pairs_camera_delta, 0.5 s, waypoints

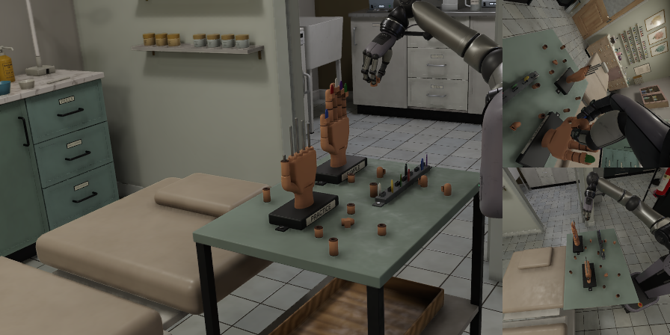R 315 -226 1690, -8 87 48, -75 27 -60, 15, tips 13 24 104, 20 51 105, 4 52 105, -9 35 48. Base. Camera 1468, -8 -95 -31

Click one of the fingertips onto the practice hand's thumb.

position x=-90 y=+7 z=-102 rotation rx=+2.2 ry=+28.7 rz=+9.5 grip=-14 thumb thumb_x=+1 thumb_y=+15 thumb_z=-5 index index_x=-2 index_y=-8 index_z=-3 middle middle_x=+0 middle_y=-7 middle_z=-3 ring ring_x=+0 ring_y=+1 ring_z=-1 | base forward=+0 left=+0 turn_left=+0.0
